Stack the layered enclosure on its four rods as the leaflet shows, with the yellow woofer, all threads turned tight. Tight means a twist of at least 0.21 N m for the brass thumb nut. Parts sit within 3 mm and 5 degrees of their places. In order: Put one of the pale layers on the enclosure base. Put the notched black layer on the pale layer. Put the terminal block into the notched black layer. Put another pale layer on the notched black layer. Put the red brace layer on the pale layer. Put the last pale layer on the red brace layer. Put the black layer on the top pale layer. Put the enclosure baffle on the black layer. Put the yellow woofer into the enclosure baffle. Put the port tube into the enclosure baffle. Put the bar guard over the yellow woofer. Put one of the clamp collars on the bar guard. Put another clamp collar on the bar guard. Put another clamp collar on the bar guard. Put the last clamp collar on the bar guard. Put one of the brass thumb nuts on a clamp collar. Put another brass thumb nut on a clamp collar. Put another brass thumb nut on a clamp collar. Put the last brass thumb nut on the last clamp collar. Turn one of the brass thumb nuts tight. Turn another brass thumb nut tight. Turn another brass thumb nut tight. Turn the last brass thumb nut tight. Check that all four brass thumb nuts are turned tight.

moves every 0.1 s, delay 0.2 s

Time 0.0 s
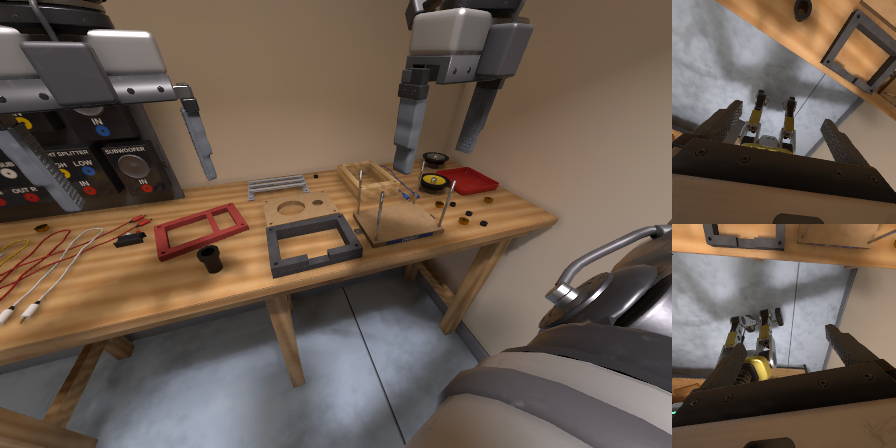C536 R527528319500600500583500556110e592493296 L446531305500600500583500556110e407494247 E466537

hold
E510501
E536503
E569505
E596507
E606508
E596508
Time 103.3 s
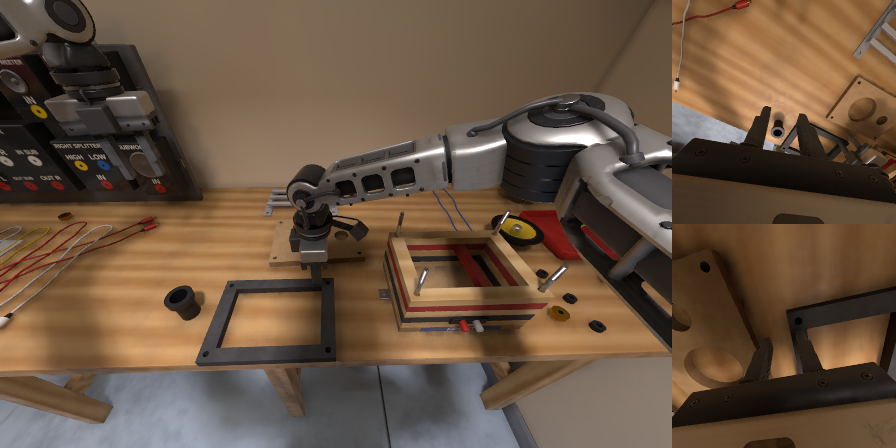C539 R486603328500600500505500400038e550524307 L408551345500600500595500530036e386509278 E500540

R502507499
R502500499
R502490499
R501479500
R500473500
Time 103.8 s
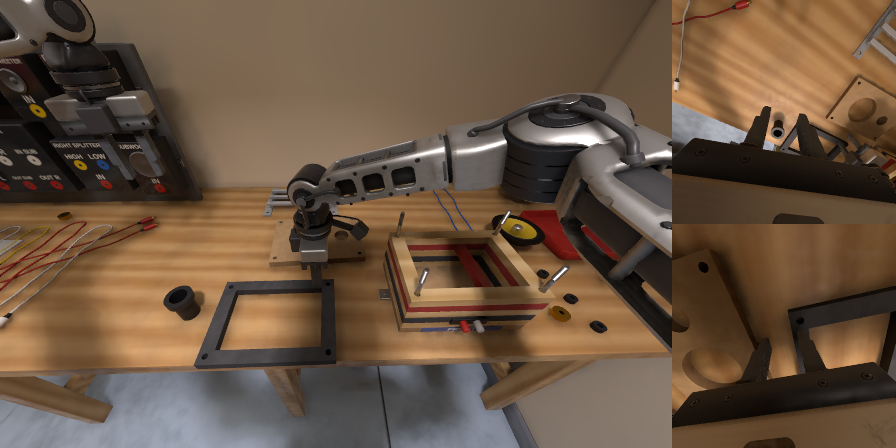C539 R486602327500600499505499400038e551522306 L408551345500600500595500530036e387509277 E500540

R500477500
R500484501
R500492500
R500497500
hold
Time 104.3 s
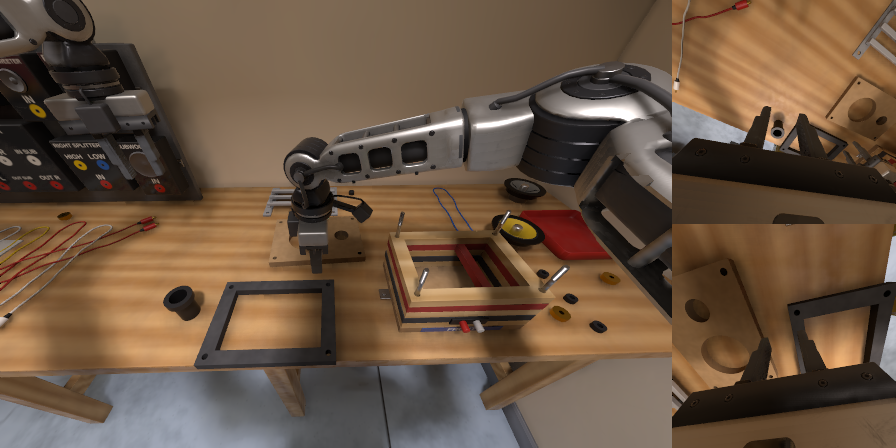C539 R486591328500600500505500400038e552517305 L408551345500600500595500530036e387509277 E500540

hold
R500497500
R500494500
R500495501
hold
R500503500
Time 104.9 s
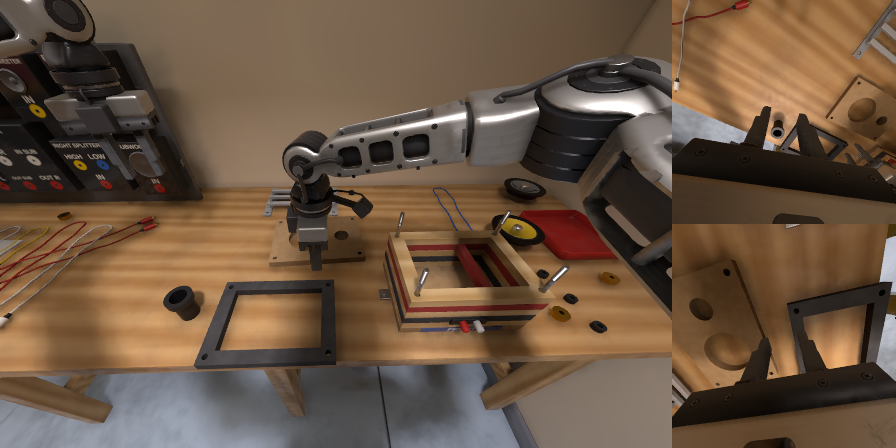C539 R486589328500600500504500400038e552516305 L408551345500600500595500530036e387509277 E500540

R500507500
R500506500
hold
hold
R495501498
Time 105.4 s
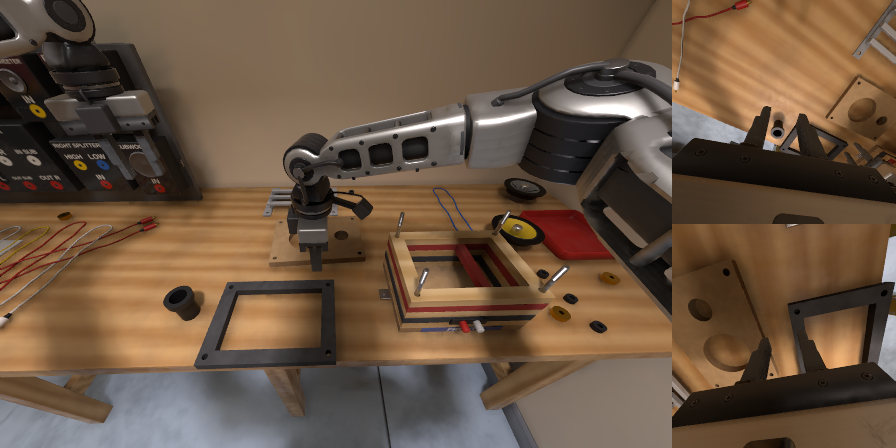C539 R486591328500600500504500400038e552517305 L408551345500600500595500530036e387509277 E500540

R489502495
R480503492500501500500
R473505489
R471508488
R473510489500501500500
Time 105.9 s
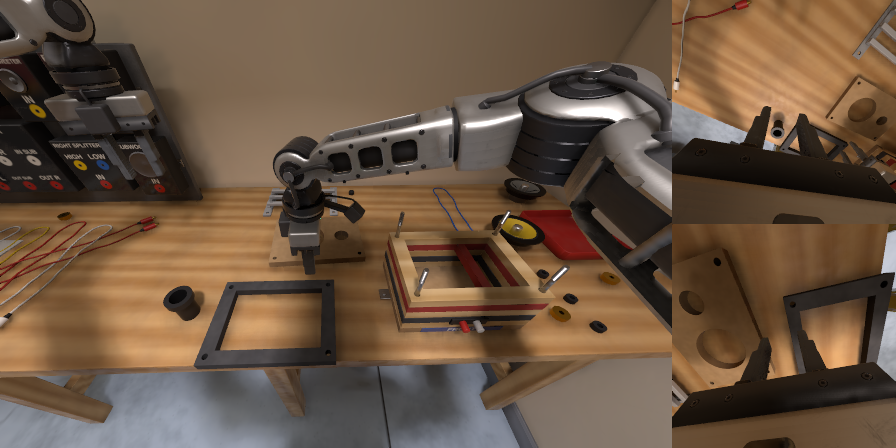C539 R480592325500600500504500400038e545519305 L408551345500600500595500530036e386509277 E500540

R482514493
R491518497
R497521499
R499521500
R500517500
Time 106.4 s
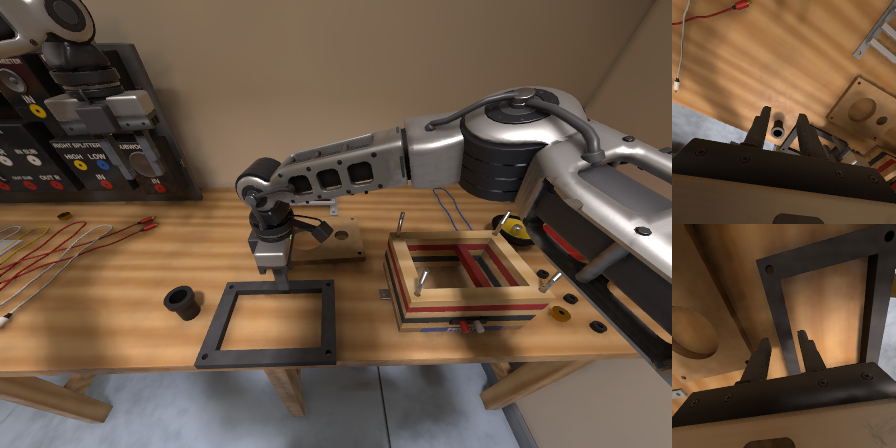C539 R470599321500600500503500400038e537524305 L408551345500600500595500530036e387509277 E500540

R500511500
R501506500
hold
R500500500
R500499500500500500462
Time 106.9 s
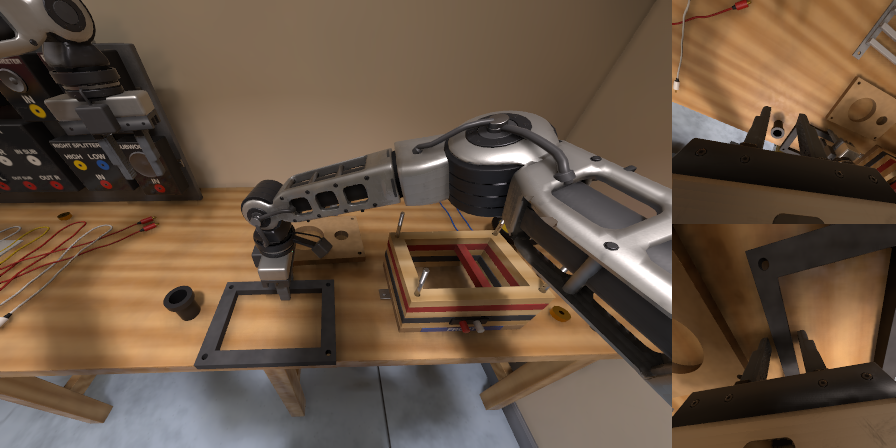C539 R470606321500600500503500400038e536527305 L408551345500600500595500530036e387509277 E500540

hold
R500500500
hold
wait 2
R501493500
R504483501
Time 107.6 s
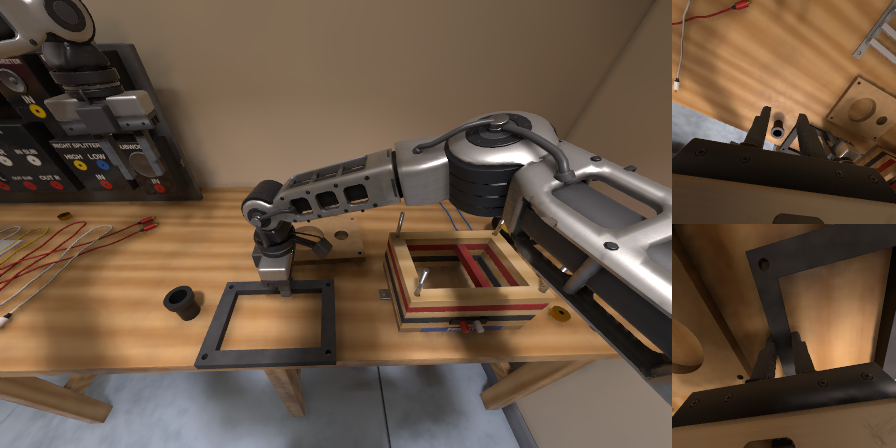C539 R470606321500600500503500400022e536527305 L408551345500600500595500530036e387509277 E500540

R512468501501500500500e515475499
R520456502
R527450503501500500500
R534450504501500500500
R537449504501500500500
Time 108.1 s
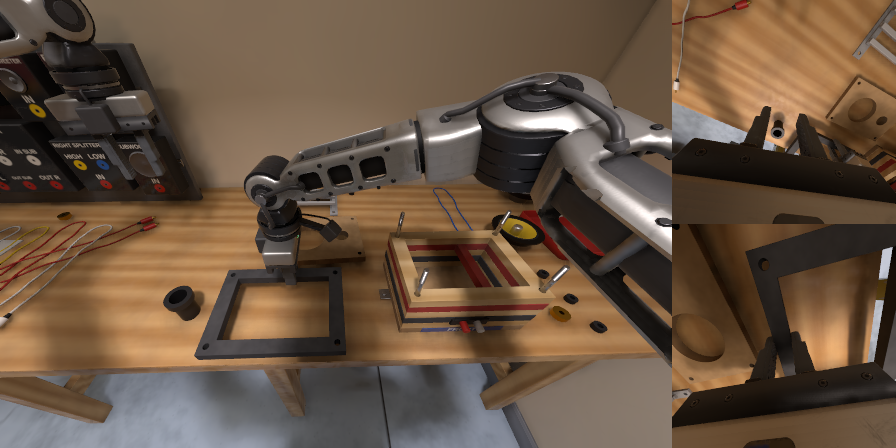C539 R476591322500600502503502400022e546514304 L408551345500600500595500530036e387509277 E500540

R538449504501500500500
R538449504502500500500
R539450504502500500500
R542455505502500499500
R545462506502501499500e536486481
